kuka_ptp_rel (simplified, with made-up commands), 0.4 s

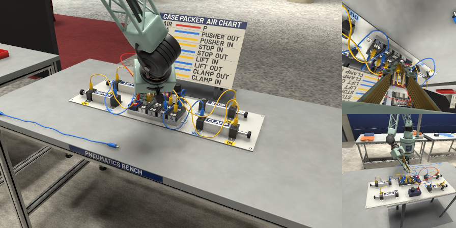R joints 31 52 96 77 41 -131, 937 -285 111, 57 41 -71, -58 82 1, 12. Torso joints 167. Camera 128 -725 567, 80 34 -49, 41 -91 3

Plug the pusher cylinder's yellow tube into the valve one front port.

PTP_REL {A1 -2.13, A2 1.64, A3 -2.42, A4 0.60, A5 -0.99, A6 1.55}
GRIP(0.2)
